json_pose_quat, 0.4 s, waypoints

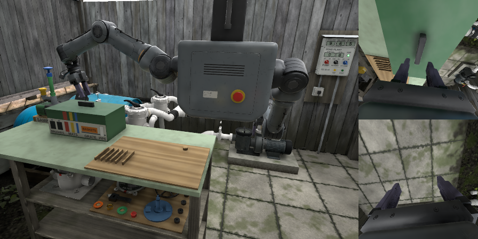R 582 -279 782, 0 0 -100, 0 100 0, 94. L 229 772 1069, -1 -34 -94, 100 -5 1, 44. Base. Camera -850 -12 1373, 92 19 -35, 21 -98 2
{"right": {"position": [0.582, -0.279, 0.782], "rotation": [0.000, 0.000, -1.000, 0.000], "gripper": 0.094}, "left": {"position": [0.229, 0.772, 1.069], "rotation": [0.121, 0.713, 0.680, -0.122], "gripper": 0.044}, "base": [0.000, 0.000, 0.000]}

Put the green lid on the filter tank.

{"left": {"position": [0.227, 0.735, 1.127], "rotation": [0.124, 0.712, 0.679, -0.125], "gripper": 0.050}}
